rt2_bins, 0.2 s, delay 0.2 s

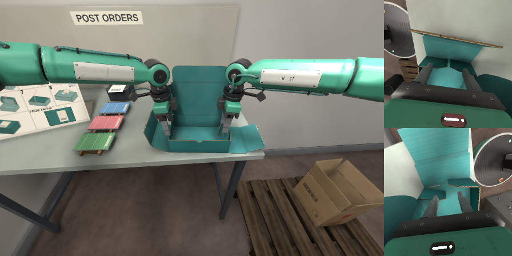R 603 -117 76, -4 8 -100, -100 2 4, 49. L 598 101 77, -1 -10 -100, 100 0 -1, 76. Base. Head 1 41. Camera 139 2 466, 75 1 -66, 2 -100 0

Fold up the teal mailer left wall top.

0 124 121 141 127 124 136 174 128 127 128 128 129 128 106 128 128 128 128 128
